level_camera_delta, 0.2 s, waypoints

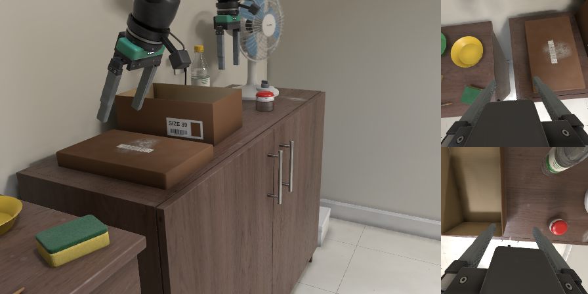R 20 189 1273, 0 100 0, 49 0 87, 80. L -186 187 752, -42 88 24, 49 0 87, 80. Base. Camera 371, -1 33 94, 100 3 0

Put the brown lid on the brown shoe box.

R496502498503496499460 L499500503499505501460 B500500500
